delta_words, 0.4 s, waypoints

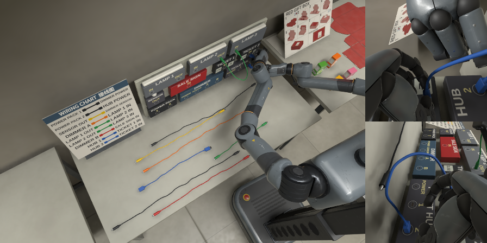R 460 1192 897, -48 57 67, -87 -23 -44, 15, tips 17 25 107, 26 67 109, 6 44 75, -13 41 67. L 395 1127 935, -37 61 70, -77 21 -60, 2, tips 18 -33 107, 25 -60 109, 6 -44 75, -13 -40 67. Base. Camera 1279, 0 90 43, 100 0 0

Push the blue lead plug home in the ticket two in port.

R left 2 down 2 away 2 tipaway 0 open 1t500499500i500500500m500500500r500500499 L left 13 down 5 away 7 tipleft 1 close 1t499500500i500500502m500500500r500500500 B500500500
